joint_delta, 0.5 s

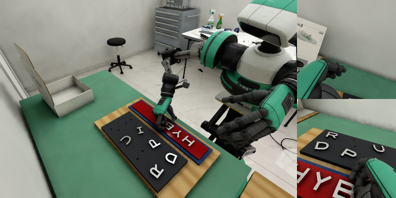R joints 29 69 -32 135 53 -53 61, 435 -129 34, -2 46 -89, 99 10 3, 29, tips 16 16 107, 16 78 108, 6 43 73, -10 40 63, -21 39 58. L joints 73 52 -33 138 -126 89 -63, 471 92 305, 40 -71 -58, -86 -51 4, 96, tips 15 12 123, 21 -106 124, 4 -106 125, -13 -107 122, -28 -104 102. Torso joints 217. Camera 786 207 573, -46 -64 -62, -81 59 -1

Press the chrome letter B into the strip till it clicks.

R561437484451525445467501t500499500i500500500m500500501r500500504l500500501 L501500500501500501501500
